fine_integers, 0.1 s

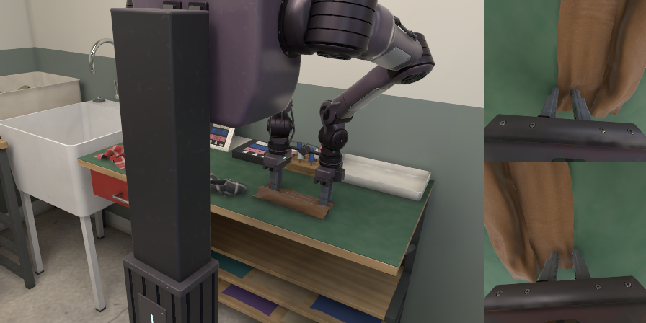R 477 -76 833, 0 0 -100, 100 3 0, 24. L 470 99 833, 0 0 -100, -100 -4 0, 24. Base. Camera -565 -488 1404, 76 53 -38, 58 -81 2
47650,-7606,83314,21819,22593,57,2388,46957,9903,83313,-22659,21739,-55,2361,0,0,0

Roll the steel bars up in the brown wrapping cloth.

47472,-7639,83032,21831,22605,56,1885,46855,9965,83037,-22657,21743,-31,1857,6,-5,0
